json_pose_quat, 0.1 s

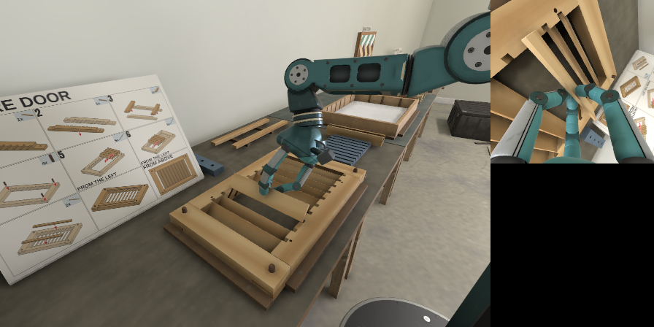R 498 -33 59, 52 36 -78, 86 -22 47, 2, tips 0 -7 151, 12 7 152, -6 3 152. Base. Camera 475 393 357, 15 -86 -48, -99 -16 -2
{"arm": {"position": [0.498, -0.033, 0.059], "rotation": [0.038, 0.709, 0.622, 0.330], "gripper": 0.002, "thumb": [0.000, -0.007, 0.151], "index": [0.012, 0.007, 0.152], "middle": [-0.006, 0.003, 0.152]}, "base": [0.000, 0.000, 0.000]}

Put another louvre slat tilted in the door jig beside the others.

{"arm": {"position": [0.495, -0.035, 0.057], "rotation": [0.039, 0.710, 0.625, 0.322], "gripper": 0.001, "thumb": [0.000, 0.006, 0.144], "index": [-0.006, -0.004, 0.141], "middle": [0.011, -0.006, 0.139]}}
